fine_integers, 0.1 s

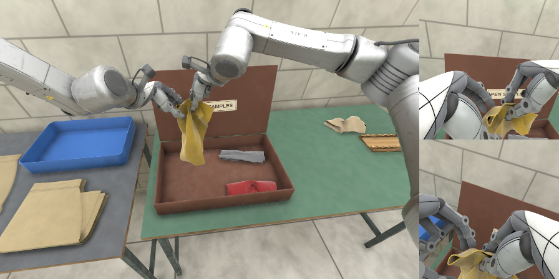R 638 -19 1184, 0 34 -94, 100 0 0, 0, tips 17 41 135, 25 54 136, 9 53 136, -11 46 60. L 616 24 1190, 9 -66 -74, -99 -14 0, 46, tips 14 -20 134, 26 -82 135, 7 -82 136, -11 -43 71. Base. Camera 135 -10 1509, 72 -9 -69, -12 -99 0
63825,-1851,118401,-20350,-20290,-3614,0,1686,4089,13514,2493,5361,13554,872,5298,13562,-1070,4628,6007,61587,2440,119033,19309,-16819,7441,4556,1352,-1991,13430,2569,-8157,13532,679,-8178,13551,-1073,-4347,7121,0,0,0

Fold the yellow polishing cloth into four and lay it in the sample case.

63811,-1858,118415,-20354,-20289,-3614,0,1986,6494,12617,2199,4228,13080,563,4201,12937,-1066,4547,6072,61584,2442,119037,19308,-16818,7442,4174,1402,-2392,13430,2567,-7959,13531,679,-7878,13551,-1075,-4346,7130,-1,-5,-1
